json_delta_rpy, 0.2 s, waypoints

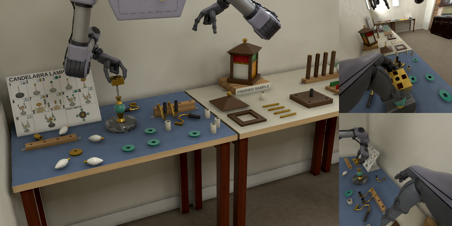R 395 -255 439, -21 25 -95, 66 75 5, 96, tips 15 -12 123, 26 105 124, 5 106 125, -11 40 66, -27 38 60. L 282 186 252, -46 -17 -87, -35 94 0, 52, tips 15 -12 125, 23 -79 125, 5 -79 125, -12 -43 56, -28 -41 51. Base. Camera -1501 -37 831, 92 -1 -40, -3 -100 -5

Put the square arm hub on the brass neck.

{"right": {"position": {"x": -0.2, "y": -0.1, "z": -0.2}, "thumb": {"thumb_x": 0.0, "thumb_y": 0.3, "thumb_z": 0.1}, "ring": {"ring_x": 0.1, "ring_y": 0.0, "ring_z": -0.1}, "little": {"little_x": 0.5, "little_y": 0.0, "little_z": 0.8}}, "left": {"position": {"x": 0.0, "y": 0.0, "z": -4.0}, "grip": 0.39, "thumb": {"thumb_x": 3.1, "thumb_y": -28.1, "thumb_z": -5.1}, "index": {"index_x": -1.0, "index_y": 13.6, "index_z": -1.9}, "middle": {"middle_x": 0.0, "middle_y": 13.6, "middle_z": -3.2}, "ring": {"ring_x": 0.2, "ring_y": 0.8, "ring_z": 0.8}, "little": {"little_x": 0.2, "little_y": -0.1, "little_z": 0.0}}, "base": {"forward": 0.0, "left": -0.1, "turn_left": 0.0}}
